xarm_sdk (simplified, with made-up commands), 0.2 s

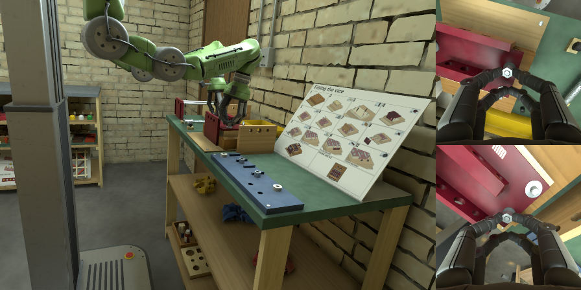R 491 -97 954, -18 6 -98, 66 -73 -17, 11, tips 19 -15 147, 18 12 145, -18 5 143, -18 -6 143. L 519 84 954, 6 -15 -99, -22 96 -16, 11, tips 19 12 146, 18 -16 147, -18 -5 143, -18 6 143. Base. Camera 92 -975 1153, 37 88 -29, 93 -36 8
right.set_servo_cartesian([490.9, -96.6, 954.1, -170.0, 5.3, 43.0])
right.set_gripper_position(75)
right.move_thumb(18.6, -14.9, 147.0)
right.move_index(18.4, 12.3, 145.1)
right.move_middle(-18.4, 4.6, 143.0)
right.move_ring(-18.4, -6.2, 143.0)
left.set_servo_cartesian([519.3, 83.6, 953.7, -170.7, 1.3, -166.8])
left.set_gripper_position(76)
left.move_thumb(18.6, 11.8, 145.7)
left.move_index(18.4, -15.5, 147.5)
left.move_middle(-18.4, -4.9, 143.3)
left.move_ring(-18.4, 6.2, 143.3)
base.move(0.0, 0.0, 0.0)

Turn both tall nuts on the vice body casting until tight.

right.set_servo_cartesian([490.8, -96.2, 955.3, -169.3, 5.0, 45.4])
right.set_gripper_position(0)
right.move_thumb(18.6, -12.9, 146.5)
right.move_index(18.4, 10.3, 144.6)
right.move_middle(-18.4, 3.6, 142.6)
right.move_ring(-18.4, -5.2, 142.5)
left.set_servo_cartesian([518.4, 83.0, 954.5, -170.4, 0.5, -164.5])
left.set_gripper_position(0)
left.move_thumb(18.6, 10.8, 145.2)
left.move_index(18.4, -13.0, 146.5)
left.move_middle(-18.4, -3.9, 142.9)
left.move_ring(-18.4, 5.2, 142.8)
base.move(-0.2, -0.2, 0.0)
